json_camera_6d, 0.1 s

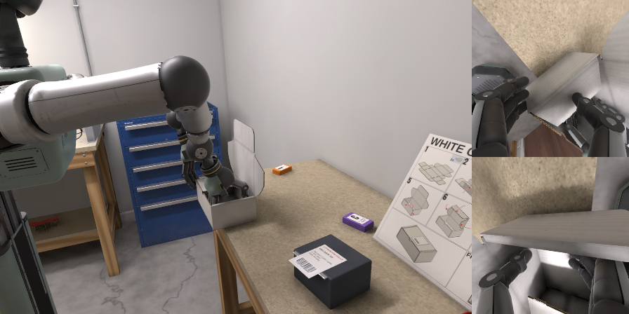R -5 154 1008, 41 77 49, -86 51 -7, 59, tips 0 -40 145, 23 35 145, 0 37 147, -23 38 147. L -102 79 1116, 39 90 21, 85 -26 -45, 70, tips 0 45 145, 23 -43 147, 0 -43 146, -23 -42 146. Base. Camera 1367, -7 -94 -33
{"right": {"position": [-0.005, 0.154, 1.008], "rotation": [0.305, 0.394, -0.867, -0.860, 0.505, -0.073], "gripper": 0.059, "thumb": [0.000, -0.040, 0.145], "index": [0.023, 0.035, 0.145], "middle": [0.000, 0.037, 0.147], "ring": [-0.023, 0.038, 0.147]}, "left": {"position": [-0.102, 0.079, 1.116], "rotation": [0.353, -0.353, 0.867, 0.852, -0.261, -0.453], "gripper": 0.070, "thumb": [0.000, 0.045, 0.145], "index": [0.023, -0.043, 0.147], "middle": [0.000, -0.043, 0.146], "ring": [-0.023, -0.042, 0.146]}, "base": [0.000, 0.000, 0.000]}

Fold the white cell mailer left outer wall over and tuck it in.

{"right": {"position": [-0.002, 0.170, 1.012], "rotation": [0.309, 0.413, -0.857, -0.854, 0.518, -0.059], "gripper": 0.063, "thumb": [0.000, -0.040, 0.145], "index": [0.023, 0.064, 0.147], "middle": [0.000, 0.040, 0.148], "ring": [-0.023, 0.038, 0.147]}, "left": {"position": [-0.097, 0.088, 1.118], "rotation": [0.356, -0.387, 0.851, 0.901, -0.099, -0.423], "gripper": 0.071, "thumb": [0.000, 0.045, 0.145], "index": [0.023, -0.043, 0.147], "middle": [0.000, -0.043, 0.146], "ring": [-0.023, -0.041, 0.146]}, "base": [0.000, 0.000, 0.001]}
